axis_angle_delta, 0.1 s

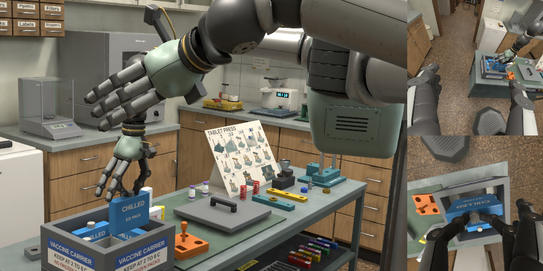R 571 -53 265, 3 4 -100, 51 86 4, 15, tips 0 -18 144, 23 81 144, 0 15 145, -23 81 144. L 380 380 567, 73 -45 -52, -44 -89 14, 126, tips 0 76 145, 23 -74 147, 0 -74 147, -23 -74 147. Base. Camera 87 1114 678, 24 -95 -20, -97 -25 5

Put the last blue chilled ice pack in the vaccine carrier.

right position: 0.0 -0.1 -2.7; rotation: -0.34 -0.44 0.83 1.0; gripper: 0.1; thumb: 0.0 1.9 -0.9; index: 0.0 0.0 0.0; middle: 0.0 -2.8 -1.4; ring: 0.0 0.0 0.0
left position: 0.0 0.0 0.0; rotation: 0.89 0.43 0.15 0.1
base: 0.0 0.0 0.0
